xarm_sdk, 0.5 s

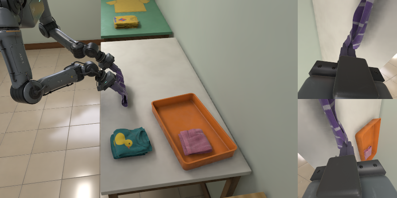R 431 -103 128, 67 0 -74, 74 0 67, 3. L 431 103 127, 67 0 -74, -74 0 -67, 6. Base. Camera 425 -1186 933, 12 77 -63, 99 -15 0
right.set_servo_cartesian([431.3, -103.2, 127.9, 137.7, -0.1, 90.3])
right.set_gripper_position(30)
left.set_servo_cartesian([430.6, 102.7, 126.7, -138.1, 0.0, -90.0])
left.set_gripper_position(54)
base.move(0.0, 0.0, 0.0)

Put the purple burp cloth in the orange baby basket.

right.set_servo_cartesian([430.1, -103.5, 104.0, 137.8, -0.1, 90.3])
right.set_gripper_position(33)
left.set_servo_cartesian([429.2, 102.3, 103.7, -138.1, -0.1, -90.0])
left.set_gripper_position(42)
base.move(0.3, -0.2, 0.0)
